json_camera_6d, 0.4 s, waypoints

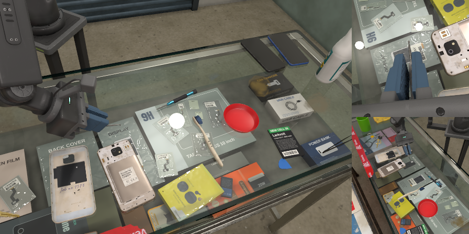R -167 10 598, 64 30 71, 26 78 -57, 8. Camera 537, 10 -61 -79
{"arm": {"position": [-0.167, 0.010, 0.598], "rotation": [0.722, -0.552, -0.418, 0.263, 0.777, -0.572], "gripper": 0.008}}

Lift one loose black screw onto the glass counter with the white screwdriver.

{"arm": {"position": [-0.197, -0.029, 0.635], "rotation": [0.678, -0.572, -0.462, 0.267, 0.777, -0.571], "gripper": 0.006}}
